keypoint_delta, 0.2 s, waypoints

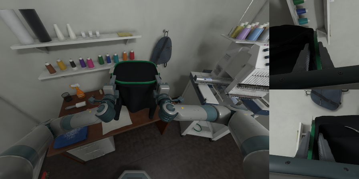R 147 367 495, -1 0 100, 0 100 0, 22. L -135 368 493, -1 0 100, 1 -100 0, 25. Base. Head 0 43. Camera 868, 0 69 73, 100 0 0

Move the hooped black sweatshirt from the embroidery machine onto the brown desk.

R500500499501519500501475501 L500500499499521500499471501 B500499509
